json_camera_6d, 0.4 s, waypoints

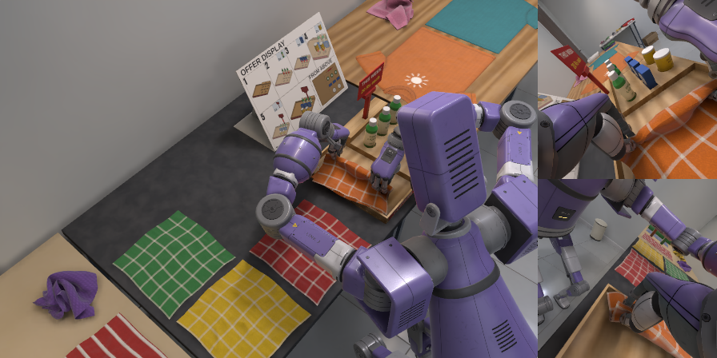R 343 24 1517, 3 64 77, -66 59 -46, 0, tips 16 42 123, 23 54 125, 4 51 124, -12 48 122. L 214 -79 1597, 3 64 77, -66 59 -46, 0, tips 15 -34 123, 20 -47 124, 4 -45 124, -12 -47 122. Base. Camera 1256, -3 -64 -77
{"right": {"position": [0.343, 0.024, 1.517], "rotation": [0.750, 0.496, -0.438, -0.661, 0.589, -0.465], "gripper": 0.000, "thumb": [0.016, 0.042, 0.123], "index": [0.023, 0.054, 0.125], "middle": [0.004, 0.051, 0.124], "ring": [-0.012, 0.048, 0.122]}, "left": {"position": [0.214, -0.079, 1.597], "rotation": [0.749, 0.492, -0.443, -0.662, 0.589, -0.463], "gripper": 0.000, "thumb": [0.015, -0.034, 0.123], "index": [0.020, -0.047, 0.124], "middle": [0.004, -0.045, 0.124], "ring": [-0.012, -0.047, 0.122]}, "base": [0.000, 0.000, 0.000]}

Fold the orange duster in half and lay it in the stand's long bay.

{"right": {"position": [0.358, 0.019, 1.537], "rotation": [0.778, 0.475, -0.411, -0.628, 0.610, -0.483], "gripper": 0.000, "thumb": [0.018, 0.060, 0.116], "index": [0.020, 0.040, 0.119], "middle": [0.005, 0.047, 0.122], "ring": [-0.012, 0.048, 0.122]}, "left": {"position": [0.229, -0.084, 1.620], "rotation": [0.749, 0.493, -0.442, -0.661, 0.591, -0.462], "gripper": 0.000, "thumb": [0.017, -0.052, 0.117], "index": [0.019, -0.034, 0.119], "middle": [0.005, -0.041, 0.122], "ring": [-0.012, -0.048, 0.122]}, "base": [0.001, 0.000, 0.000]}
